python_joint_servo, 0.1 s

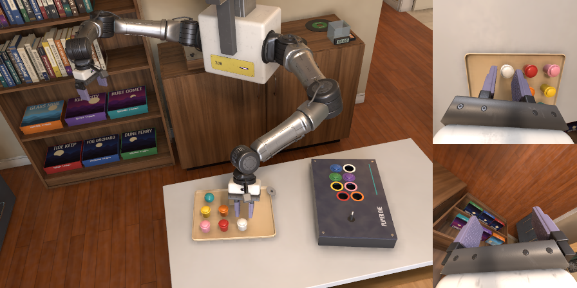R joints 116 56 -102 93 105 -97 122, 534 -360 1090, 1 2 -100, 100 7 2, 94. L joints 96 44 -109 78 -104 63 60, 685 351 906, 40 14 -91, 34 -94 0, 30. Torso joints 335. Base. Camera 1331 727 1860, -62 -43 -66, -50 86 -10
right.servo_j([2.017, 0.979, -1.787, 1.619, 1.828, -1.695, 2.130])
right.gripper.move(0.094)
left.servo_j([1.679, 0.761, -1.904, 1.355, -1.819, 1.092, 1.054])
left.gripper.move(0.030)
torso.move(0.335)
base.move(0.000, 0.000, 0.000)

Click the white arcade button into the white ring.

right.servo_j([2.018, 0.978, -1.786, 1.618, 1.830, -1.697, 2.130])
left.servo_j([1.674, 0.714, -1.924, 1.286, -1.790, 1.063, 1.025])
torso.move(0.334)
